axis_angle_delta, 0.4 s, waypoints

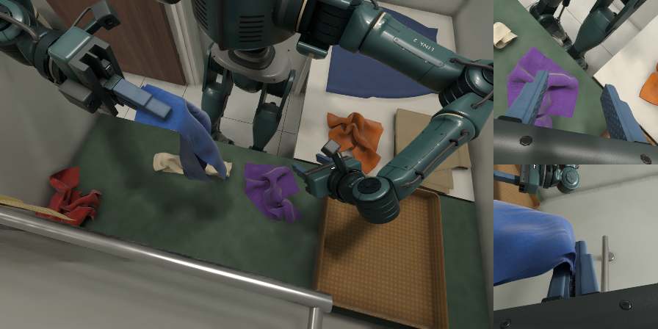R 457 64 1256, 2 98 -21, 0 21 98, 2. L 319 314 1011, -45 -47 -76, -72 69 0, 58. Base. Camera 577 235 1530, -34 -11 -93, -41 91 5

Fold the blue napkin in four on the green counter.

right position: 0.0 0.0 0.0; rotation: -0.52 -0.80 0.30 0.5; gripper: 0.0
left position: 2.2 -1.5 0.8; rotation: -0.32 0.06 0.95 14.0; gripper: 5.2
base: -0.1 0.0 0.0
